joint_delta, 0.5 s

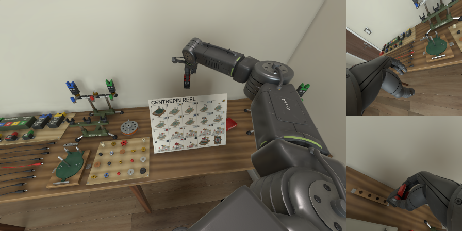R joints 101 53 -98 67 66 -70 55, 653 -443 1133, 0 0 -100, 80 -60 0, 23, tips 13 21 105, 20 56 105, 6 56 105, -9 35 47, -18 35 43. L joints 109 94 -116 122 60 -57 45, 445 407 1042, -1 0 -100, -99 -15 1, 44, tips 12 -11 105, 20 -67 105, 6 -68 105, -8 -34 55, -18 -33 50. Torso joints 799. Base. Head -30 43. Camera 126 -44 1474, 63 -37 -69, -51 -86 0

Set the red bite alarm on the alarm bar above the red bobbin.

R501502500502500500500485t502517496i499492498m500493497r500500500l500500500 L501501501503499498501501t500500500i500500500m500500500r500500500l500500500 B533640546 E500500
